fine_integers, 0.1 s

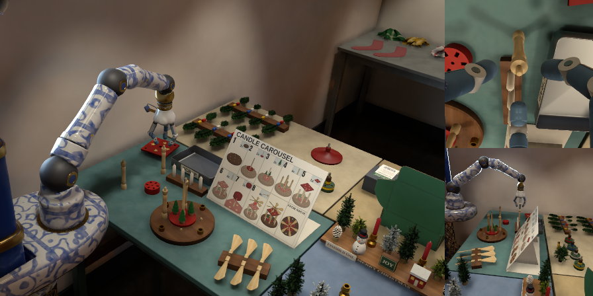R 624 103 904, 1 0 -100, 91 -41 1, 47, tips 0 -31 146, 27 16 147, -27 15 147. Base. Camera -661 -1124 1937, 70 50 -51, 62 -78 9
62438,10263,90382,26313,17071,82,4661,0,-3104,14616,2708,1583,14651,-2742,1550,14660,0,0,0

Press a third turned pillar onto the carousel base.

62436,10272,88255,26351,17095,-37,3846,0,-2747,14618,2347,1319,14650,-2397,1371,14659,-1,1,0
